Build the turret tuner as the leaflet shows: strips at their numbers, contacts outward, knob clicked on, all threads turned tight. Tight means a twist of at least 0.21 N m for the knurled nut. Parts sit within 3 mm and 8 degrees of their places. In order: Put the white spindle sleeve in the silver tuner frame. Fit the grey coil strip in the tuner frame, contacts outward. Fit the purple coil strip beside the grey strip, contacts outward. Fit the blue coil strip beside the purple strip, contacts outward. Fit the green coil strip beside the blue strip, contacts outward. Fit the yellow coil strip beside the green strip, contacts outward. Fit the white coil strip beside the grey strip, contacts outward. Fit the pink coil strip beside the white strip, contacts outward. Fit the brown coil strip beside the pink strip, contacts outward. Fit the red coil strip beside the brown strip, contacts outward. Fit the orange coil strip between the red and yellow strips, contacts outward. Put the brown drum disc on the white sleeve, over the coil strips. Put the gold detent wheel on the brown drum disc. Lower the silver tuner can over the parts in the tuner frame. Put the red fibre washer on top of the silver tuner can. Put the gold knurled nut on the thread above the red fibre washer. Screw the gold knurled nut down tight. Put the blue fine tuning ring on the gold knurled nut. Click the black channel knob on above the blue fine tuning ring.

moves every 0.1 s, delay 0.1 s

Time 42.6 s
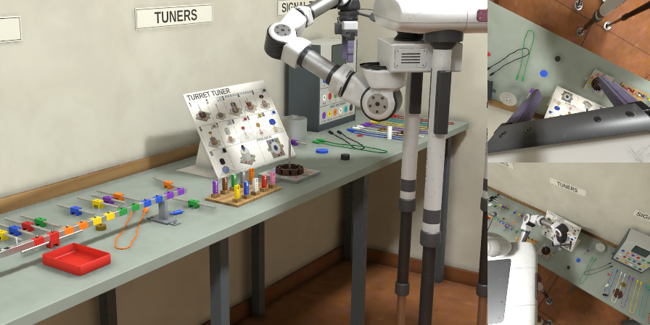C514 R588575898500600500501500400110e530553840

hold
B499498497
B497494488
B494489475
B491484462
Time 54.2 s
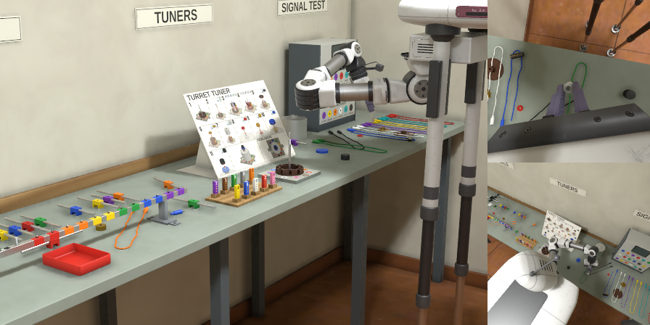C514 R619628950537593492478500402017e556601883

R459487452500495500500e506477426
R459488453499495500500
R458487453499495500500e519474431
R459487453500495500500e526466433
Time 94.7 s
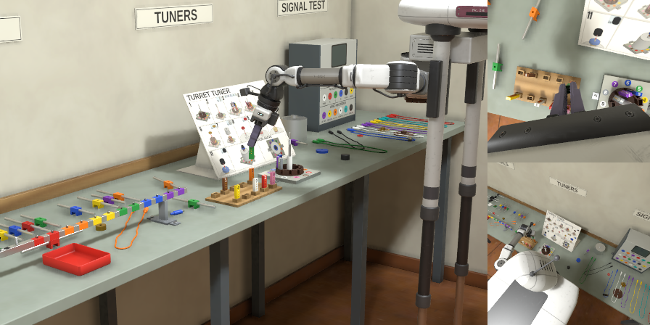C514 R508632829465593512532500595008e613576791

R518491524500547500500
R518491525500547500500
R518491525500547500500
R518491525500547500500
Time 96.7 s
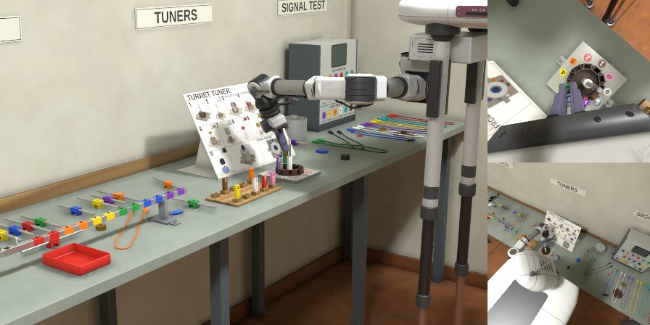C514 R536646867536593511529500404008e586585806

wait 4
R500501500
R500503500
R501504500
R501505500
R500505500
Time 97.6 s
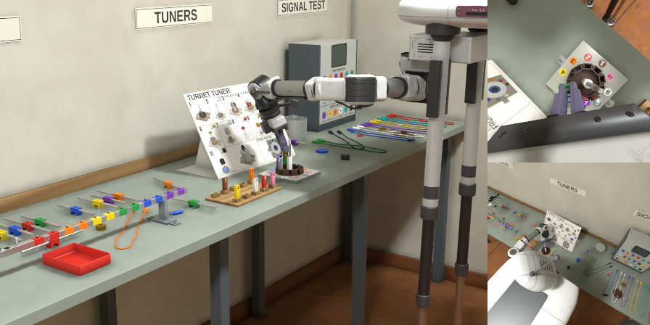C514 R536647867536593511529500404008e586585806

R499505500
R500505500
R500505500
R500505500
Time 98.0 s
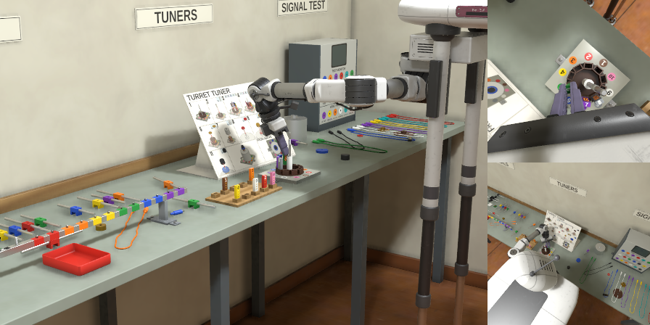C514 R536649867536593511529500404008e586586806

R500504500
hold
hold
hold
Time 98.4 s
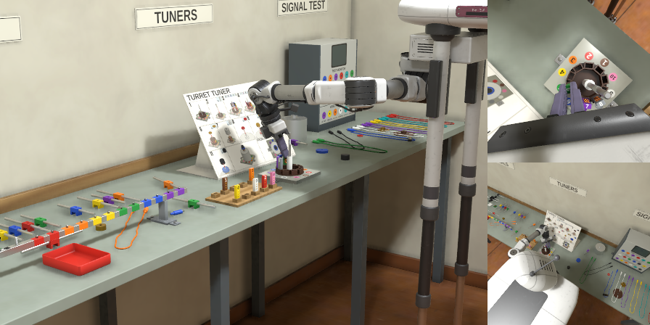C514 R536650867536593511529500404008e586587805

R500500500500500500509
hold
hold
hold
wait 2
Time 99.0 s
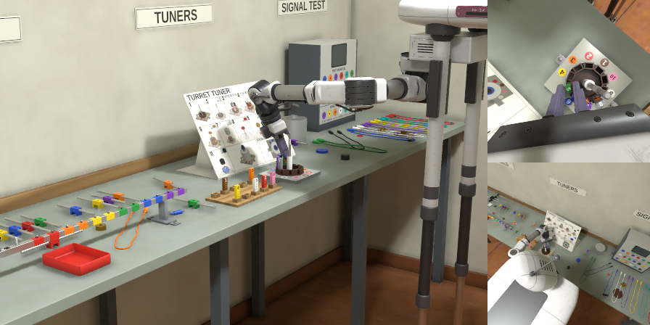C514 R536650867536593511529500404017e586587805

hold
hold
hold
R500484500
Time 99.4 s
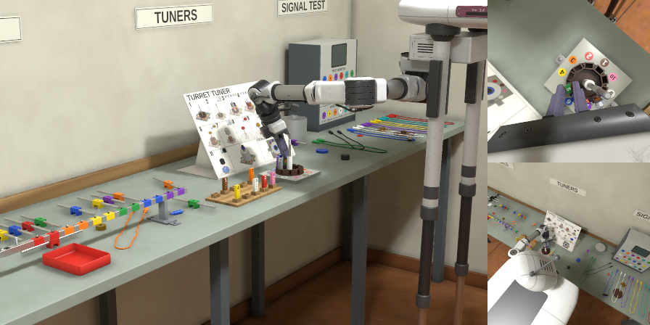C514 R536650867536593511529500404017e586587805

R500467499
R499451497500497500500
R497442493500491500500
R493442483500479500500e516470494
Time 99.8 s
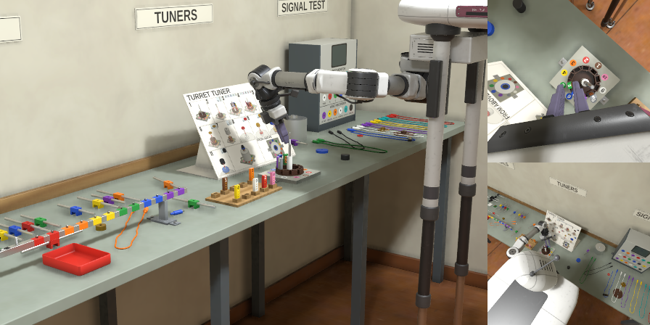C514 R536635866535593512532500405017e587581805

R489449474500467500500e523472490
R485463466501459500500e527478487
R483476463501455500503
R483487462500453499500
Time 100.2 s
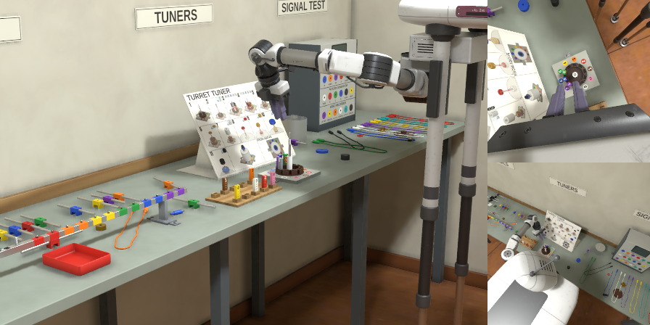C514 R531616855525593528574500432017e596570801

R483493462500453499500
R483498463500453500500
R483499462500453500500e529488491
R483500462500453500500
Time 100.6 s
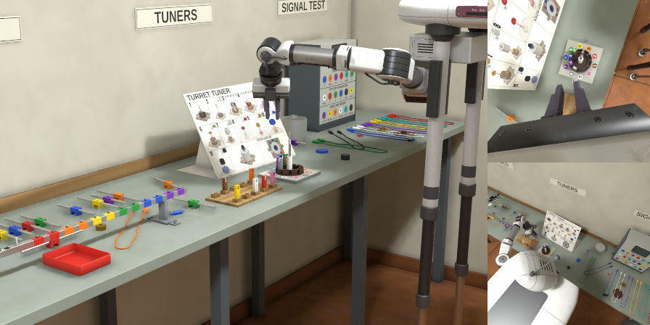C514 R523613839502593537600500495020e608566796

R483501462500453500500e525491494
R483501462500453500500e519501493
R484501462500453500503e515500495
R483501462500453500500e510499497
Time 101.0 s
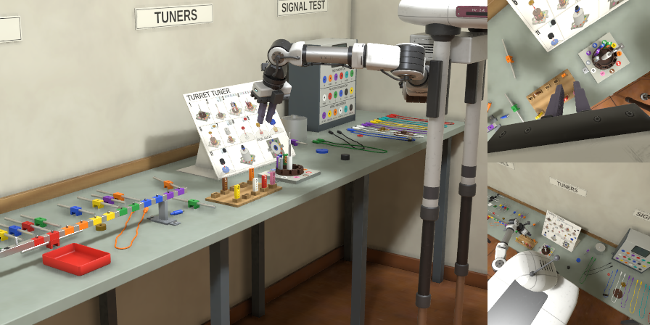C514 R516613823478593531580499560020e617563793

R483500463499453500500e506497499
R483501462500452500500e500499500
R483501462500452500500e495497503
R483503463500453500500e488503503
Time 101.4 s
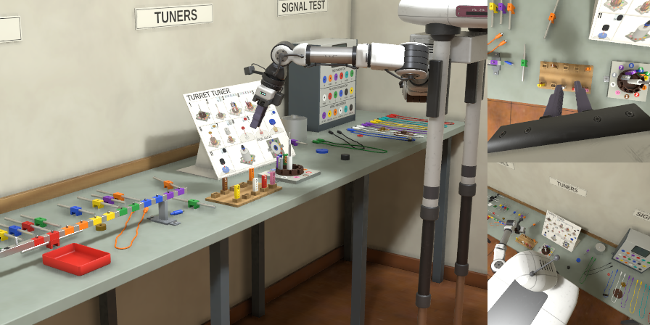C514 R509614807464593509524500597023e620562792

R483506463500453500500e482503505
R483514462500452500500
R483521463499453500503
R485532467499458500500
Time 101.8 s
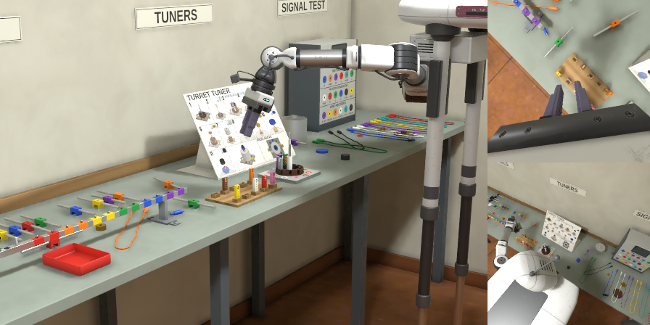C514 R501618791466593484457499590023e613563794

R487542472500464500500
R492549480500475500500
R496549490500486499500
R499541496500494499500
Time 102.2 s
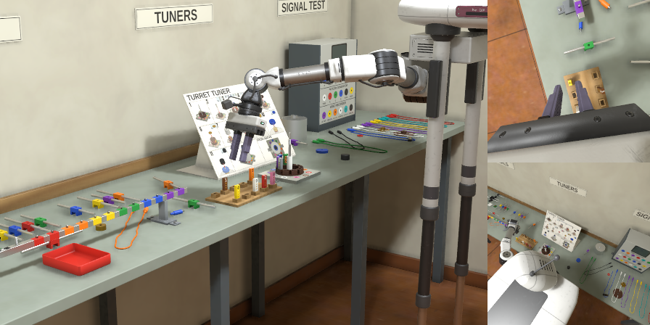C514 R497635781476593471422500562026e601568799

R499529499
R500515500
R500505501
hold
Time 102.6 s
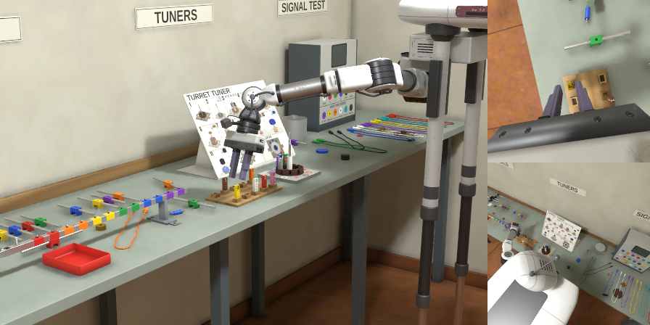C514 R496646780478593470420500560026e598574799

hold
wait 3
R499507500500500500494
R499514499
R499517499
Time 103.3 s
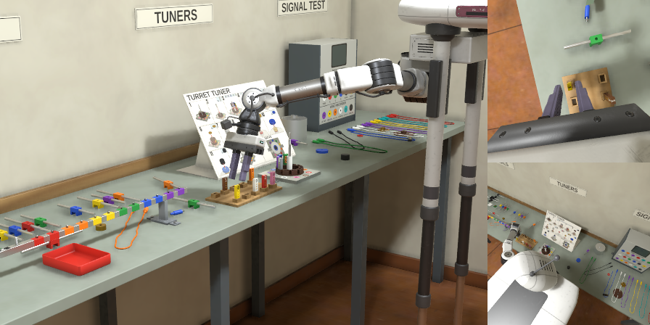C514 R496648780478593470420500560026e598575799

R500514500
R500508500
hold
hold
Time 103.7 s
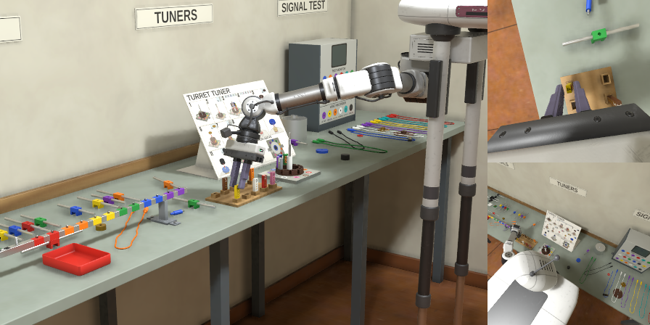C514 R496652780478593470420500560020e597578798

R500500500500500501487
hold
hold
hold
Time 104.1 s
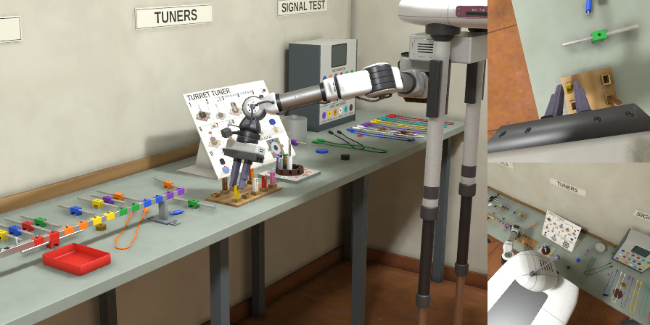C514 R496652780477593470420499560020e597578798

hold
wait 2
R500499500500500499497
hold
hold
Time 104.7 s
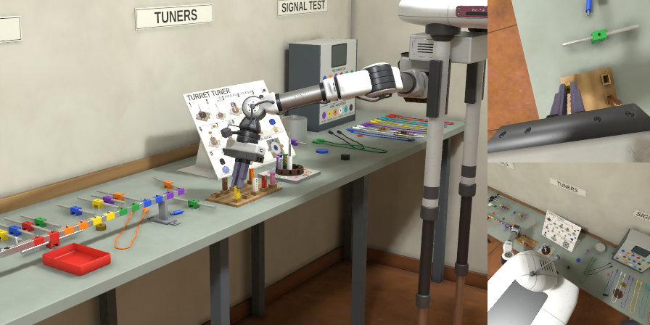C514 R496652780478593470420500560008e597578798

hold
R500485500500501501500
R501470503500505501500
R506462512500517500500
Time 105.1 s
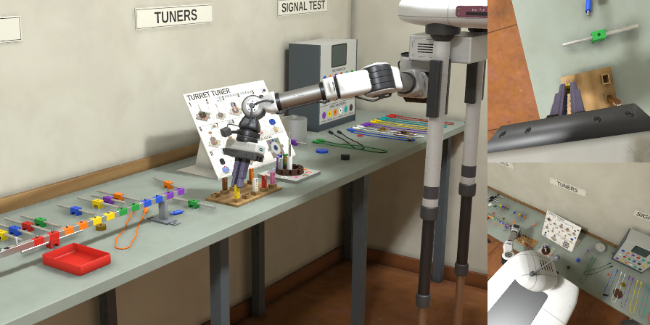C514 R496650780477593471420500560008e597577798

R512465522500531500500
R516472528499541500500
R517480531500546500500
R516485533500548500500
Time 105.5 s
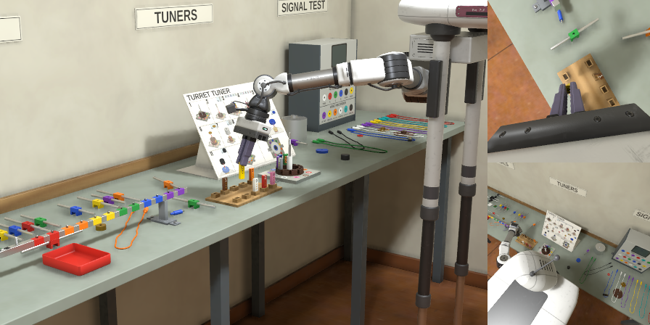C514 R500636788467593481449500586008e609569794

R516486533500548500500
R517486533500548500500
R517486533501548500500
R517486533501548499500
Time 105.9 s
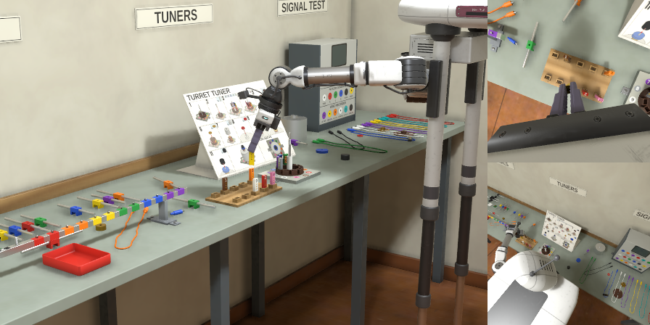C514 R507629801463593505516501599008e619572789

R517486533501548499500
R517486534500548500500
R517486534500548500500
R517486533500547500500
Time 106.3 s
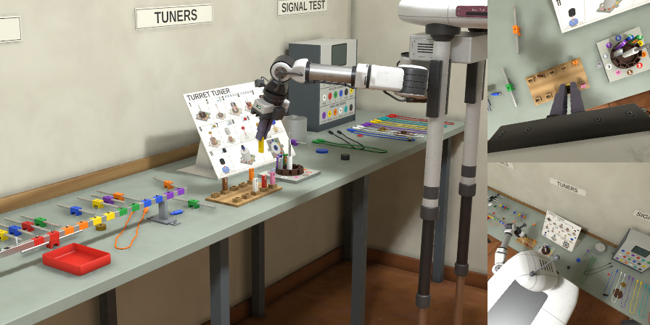C514 R515623815475593528576500565008e618578788

R516486533501547499500
R516486533500548499500
R517486533500548500500
R517486533500548500500e476493513
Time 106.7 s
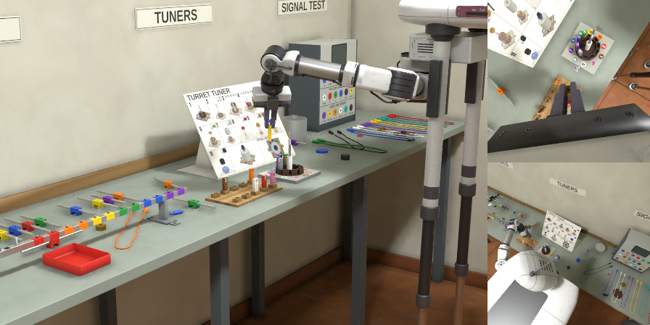C514 R522617829499593537600500502008e609579791

R517485532500547500500e477479516
R516485532500547500500e479470519
R517486533500547500500e480469521
R517490533500548500500e480476521
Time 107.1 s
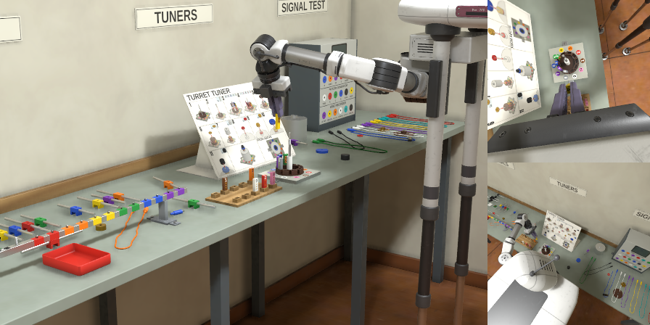C514 R529611843523593529578500437008e600572798

R517493532500548500500e479487519
R517500532500547500500e481487519
R516509532500546500500e483489518
R515525529500541499500e483502513
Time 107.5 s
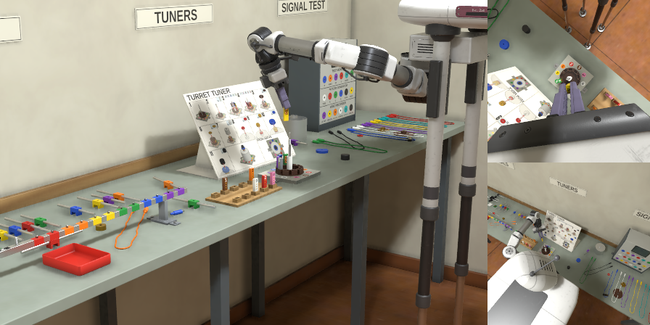C514 R537608856536593507519500402008e592564806

R512539524500534499500
R507549514500522500500
R503552507501511501500e493517500
R501551502e496508501
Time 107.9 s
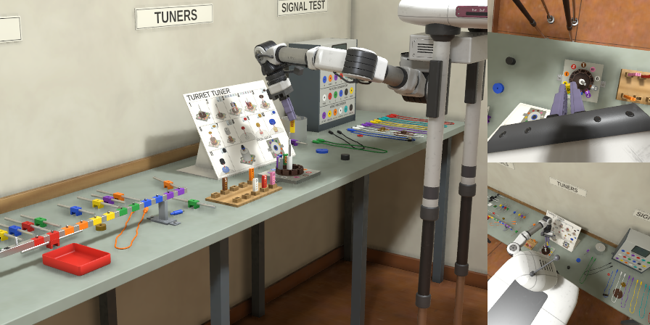C514 R542622866536593488470499405008e585569810

R500546501500500500500e496510500
R499537500e495514500
R500527500
R500514500
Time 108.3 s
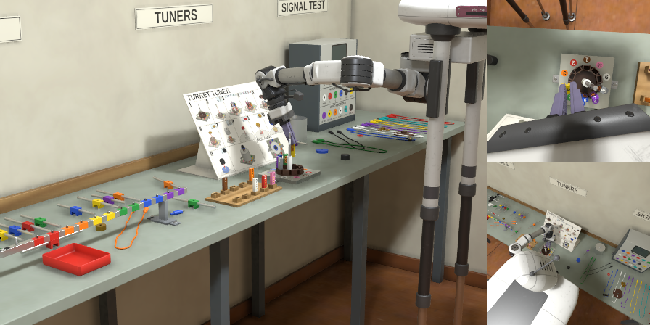C514 R542642867536592488467500405008e583574810

hold
hold
R500500499
hold
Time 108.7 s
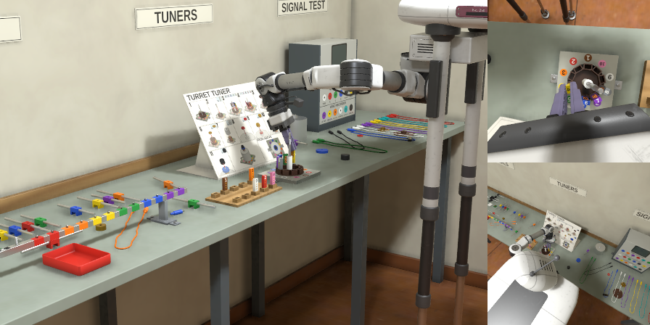C514 R542646867536593488468500405008e583576810

R500500500
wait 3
R500501500
R500503500
R500505500
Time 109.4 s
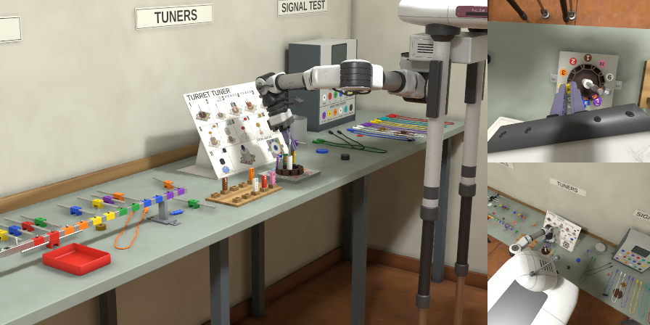C514 R542646867536593488468500405008e583576810

R500505500
R500505500
R500505500
R500505500
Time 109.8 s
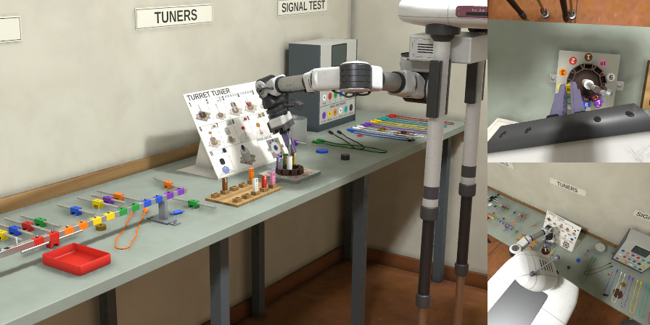C514 R542648867536593488468500405008e583577810

R500505500
R500505500
R500504500
hold
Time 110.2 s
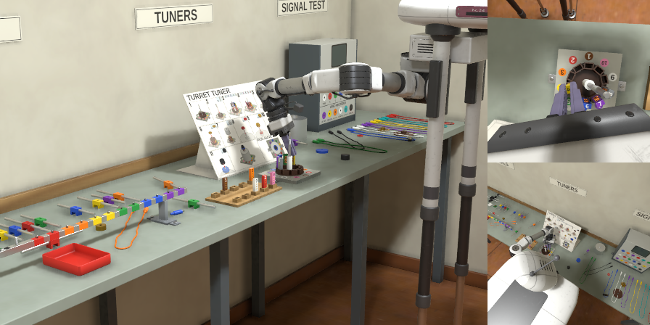C514 R542650867536593488468500405008e582578810

hold
R500500500500500500509
hold
hold
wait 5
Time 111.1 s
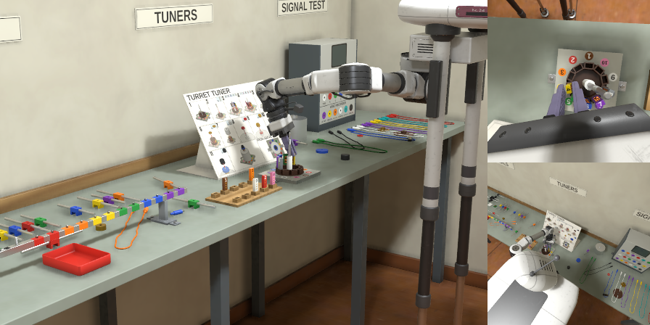C514 R542650867536593488468500405017e582578810

hold
hold
hold
hold
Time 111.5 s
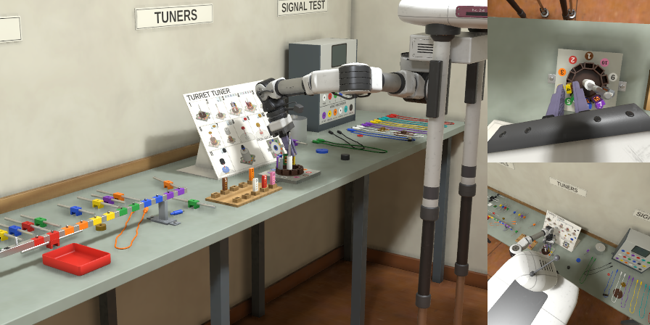C514 R542650867536593488468500405017e582578810

hold
hold
hold
hold
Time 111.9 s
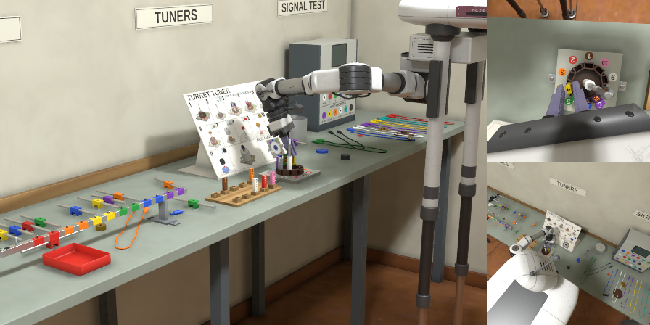C514 R542650867536593488468500405017e582578810

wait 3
R500484500
R500466500
R500449499
R499441497500499500500
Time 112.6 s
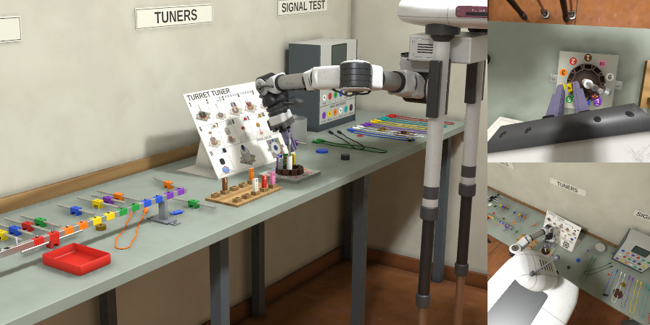C514 R542644867535593488468500405017e583575810

R495438489500494500500
R490443479500488500503e514473499
R483461463500481499500e515482495
R478480451500475499500e513494492
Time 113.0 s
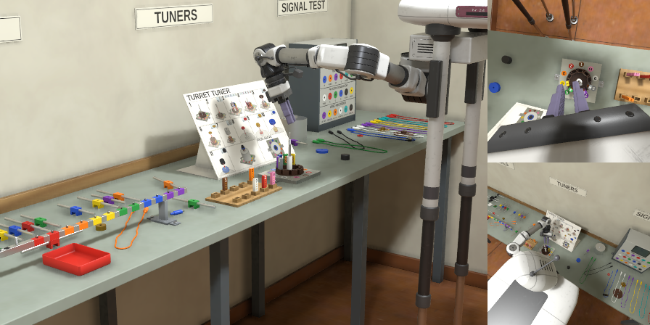C514 R540619862536593491476500403017e588563810

R475500444500471500500e511505489
R474512444500470500505e507511490
R474519444500470500500
R474521444500471500500
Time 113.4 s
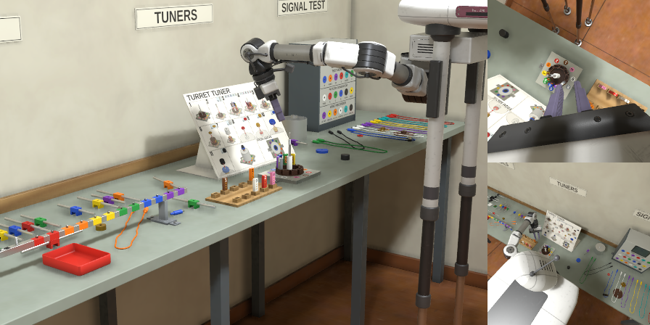C514 R530616841537593506515500401022e593564806

R474521443499471500500
R474522443499471500500
R474523445499471500500
R475526448500472501503
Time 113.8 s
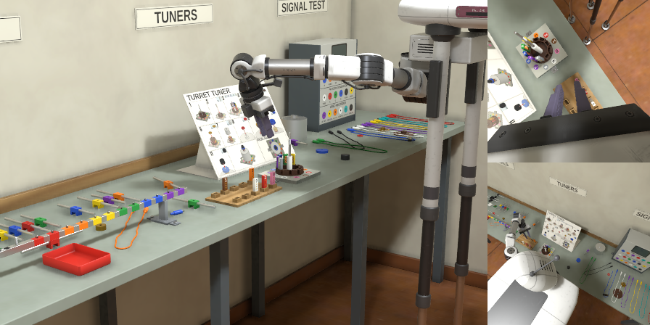C514 R519624817532592521555500416022e590572805

R480535458499478501500
R487543471499485500500
R492540486499493500500
R496530496
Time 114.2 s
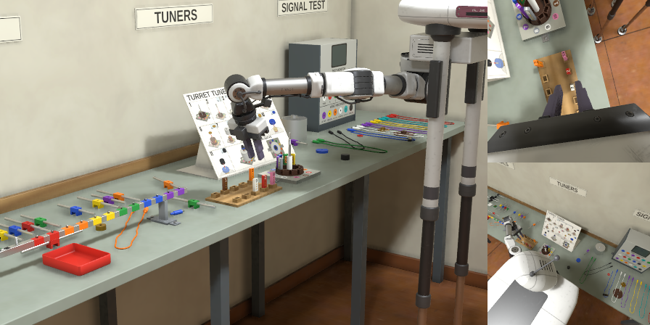C514 R511638799524592530579500438025e583583809

R499516500
hold
hold
hold
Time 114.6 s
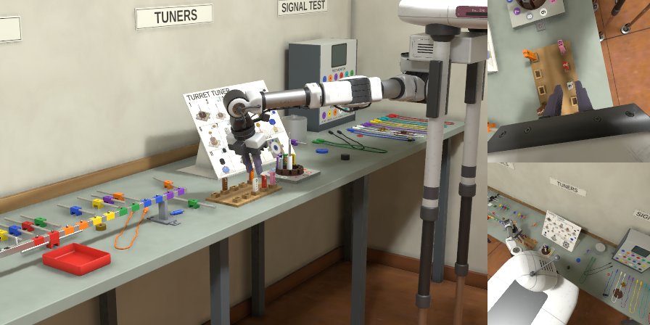C514 R510646798523593530580500440025e582587809

hold
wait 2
R501507501500499500495
R502514501
R502517501500499500500
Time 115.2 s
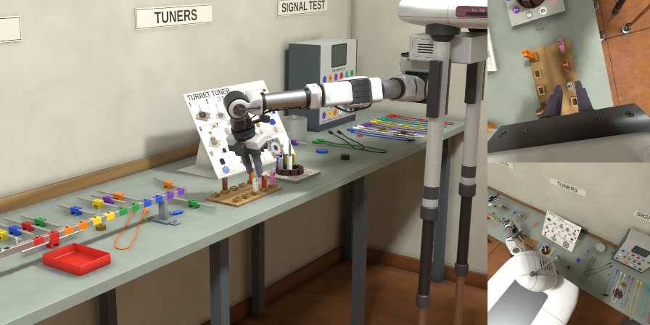C514 R510648799522593530580500440025e582588809

R500514501
hold
R500503500
hold
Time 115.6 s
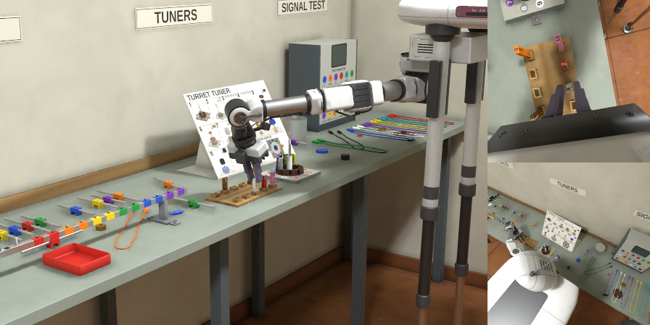C514 R510652799522593530581500441020e583590808

R500500500500500500487
hold
hold
hold
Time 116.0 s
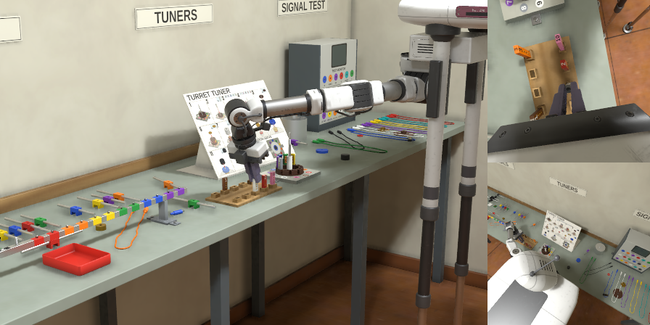C514 R510652799522593530581500441008e583590808

hold
hold
R500500500500500500497
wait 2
R500486500
R501471502500502500500
R505458511500508500500e507473498
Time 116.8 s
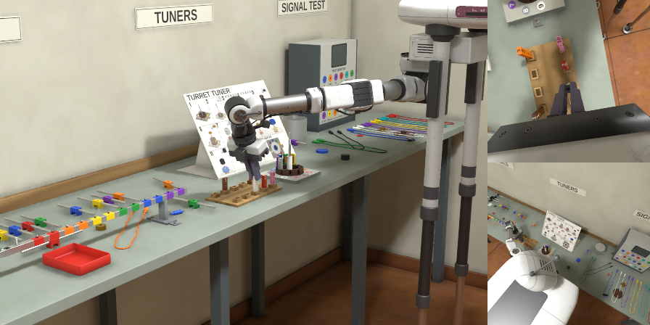C514 R510649799522593530580500441008e583589808

R511454521500515500500
R518463534500524500500
R523478545500533500500
R525490551500537500500
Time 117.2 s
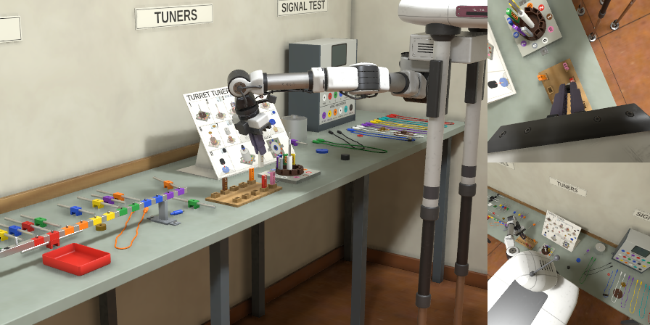C514 R516633810529593523562500421008e588578805

R526496552500538499500
R526498553501538499500
R525499552501538499500e500488504
R525504550500537500500
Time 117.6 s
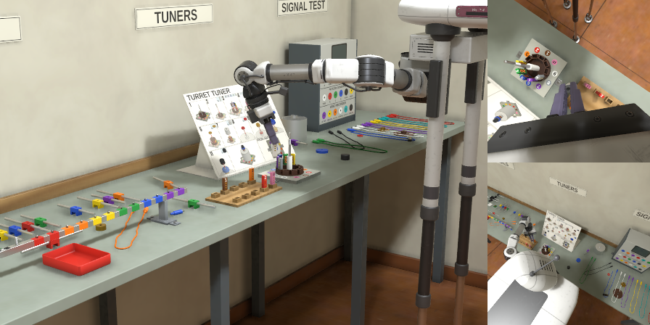C514 R527630831537593504511500401008e592572804

R523511547500533500500
R516523534501524500500
R508533519501514499500
R503532507
